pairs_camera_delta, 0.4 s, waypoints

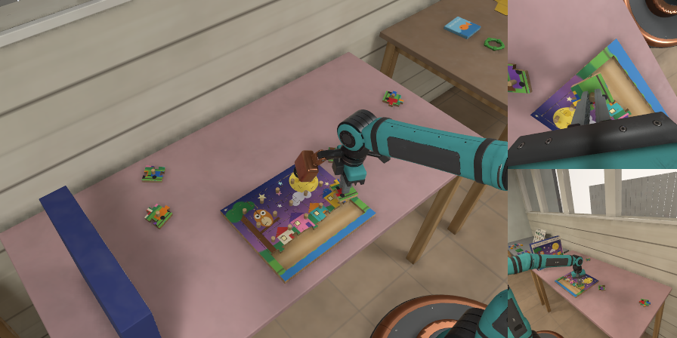R 257 50 1314, -1 65 76, 19 75 -64, 10. Camera 1099, 0 -66 -76

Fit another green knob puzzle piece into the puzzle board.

position x=+20 y=+50 z=-2 rotation rx=-0.5 ry=-8.2 rz=-10.1 grip=-10
